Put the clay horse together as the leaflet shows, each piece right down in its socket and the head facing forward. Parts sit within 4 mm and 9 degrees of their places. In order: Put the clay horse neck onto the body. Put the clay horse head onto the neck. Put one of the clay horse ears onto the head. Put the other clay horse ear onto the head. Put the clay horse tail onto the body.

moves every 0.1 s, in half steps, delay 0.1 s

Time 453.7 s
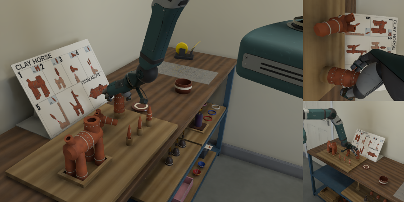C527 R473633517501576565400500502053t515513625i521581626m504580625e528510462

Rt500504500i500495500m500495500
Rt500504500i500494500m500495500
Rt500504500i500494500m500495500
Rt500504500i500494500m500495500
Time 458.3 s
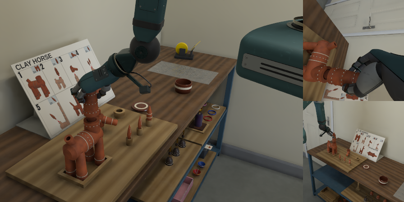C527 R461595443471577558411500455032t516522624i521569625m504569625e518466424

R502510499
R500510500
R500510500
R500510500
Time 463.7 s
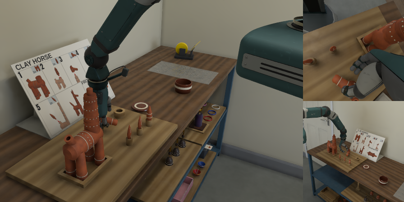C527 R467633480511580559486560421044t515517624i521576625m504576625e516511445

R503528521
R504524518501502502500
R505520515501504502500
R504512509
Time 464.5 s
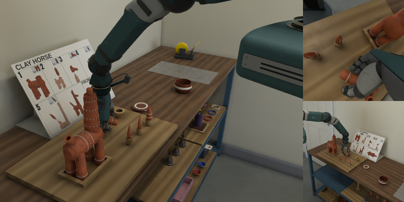C527 R468641486513580559483560422044t515517624i521576625m504576625e519522447

Ri500495500
Rt500504500i500495500m500495500
Ri500495500
Rt500503500i500495500m500495500
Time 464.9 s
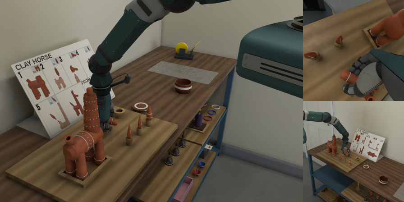C527 R468641486513580559483560422033t515522624i521570626m504570625e519522447

Rt500503500i500494500m500495500
Rt500504500i500494500m500495500
Rt500504500i500494500m500495500
Rt500502500i500498499m500499500
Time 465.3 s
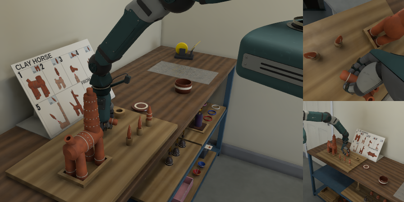C527 R468641486513580559483560422024t515525624i521564626m504565625e519522447

Rt501508498i500495498m500499499
Rt501514496i500492497m500497498
Rt501514496i500491497m500496498
Rt501514496i499489497m500494498
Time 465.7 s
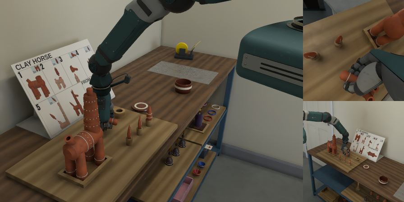C527 R468641486513580559483560422022t515527624i521563626m504564625e519522447

hold
hold
R500478500
R500456500
R499436498500496500500
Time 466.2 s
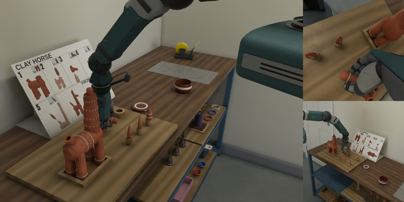C527 R468638486513580559483560422021t515527624i521562626m504564625e519520447

R500424496500490500500
R501408493500482500500
R501396493500476500500
R503390492499472498500
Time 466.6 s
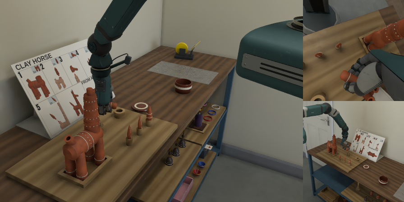C527 R468621485506580560491560421021t515527624i521562626m504564625e517502447

R504390489499472498500
R502390486499470498500
R502392479500466500500
R501396469500460500500
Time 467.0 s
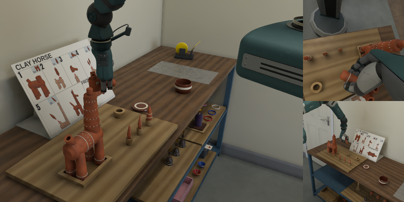C527 R468598483493580560509560421021t515527624i521562626m504564625e520479444

R501402455499454498500
R500420438499446498500
R498444424500442500500
R497466413500440500500
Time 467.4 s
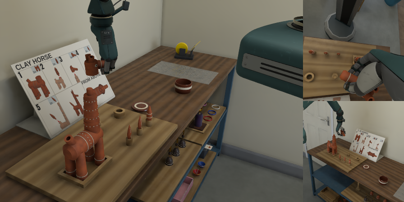C527 R467579471472580554536560429021t515527624i521562626m504564625e526461437

R497486413499442498500
R498512433499456498500
R498532457500472500500
R498526481500486500500
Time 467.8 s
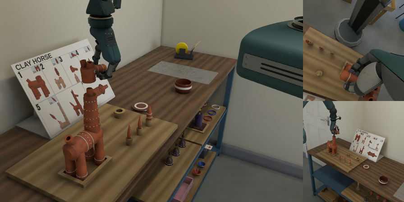C527 R466579455455580540560560447021t515527624i521562626m504564625e527454428

R500510496
hold
hold
hold
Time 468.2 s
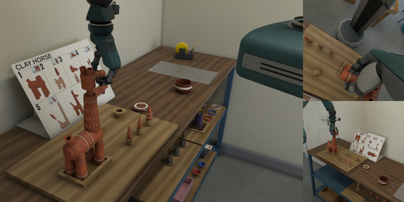C527 R466581453453580538562560449021t515527624i521562626m504564625e526455427

hold
R500500500
R502504499501498502500
R502508499502498504500
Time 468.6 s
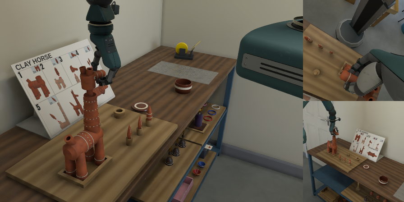C527 R466581453453580538562560449021t515527624i521562626m504564625e526456427

R502508499
R502510499
R500510500t503514497
R501510502
